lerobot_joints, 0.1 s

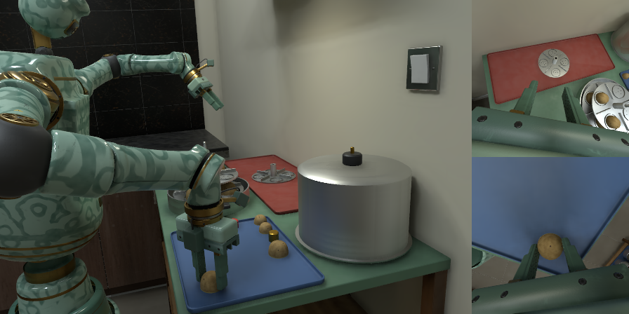R joints 60 82 -73 118 100 -87 25, 374 -402 22, 1 1 -100, 61 -79 0, 40. L joints 135 66 -122 108 111 -56 27, 569 297 268, 57 -31 -76, -48 -88 0, 44. Torso joints 298. Base. Camera 279 -996 399, 25 94 -24, 96 -27 -6
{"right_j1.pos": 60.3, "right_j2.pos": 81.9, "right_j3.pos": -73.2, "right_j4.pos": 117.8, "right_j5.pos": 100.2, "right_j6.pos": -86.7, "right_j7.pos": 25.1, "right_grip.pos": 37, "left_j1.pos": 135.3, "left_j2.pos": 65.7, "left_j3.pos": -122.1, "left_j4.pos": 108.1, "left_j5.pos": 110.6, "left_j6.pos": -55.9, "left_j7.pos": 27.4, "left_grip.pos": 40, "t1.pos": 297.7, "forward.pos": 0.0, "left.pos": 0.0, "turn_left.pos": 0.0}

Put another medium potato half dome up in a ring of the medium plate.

{"right_j1.pos": 61.6, "right_j2.pos": 82.0, "right_j3.pos": -72.4, "right_j4.pos": 118.9, "right_j5.pos": 102.1, "right_j6.pos": -89.2, "right_j7.pos": 27.2, "right_grip.pos": 28, "left_j1.pos": 135.3, "left_j2.pos": 65.7, "left_j3.pos": -122.1, "left_j4.pos": 108.1, "left_j5.pos": 110.6, "left_j6.pos": -55.9, "left_j7.pos": 27.4, "left_grip.pos": 40, "t1.pos": 297.7, "forward.pos": 0.1, "left.pos": 0.0, "turn_left.pos": 0.0}
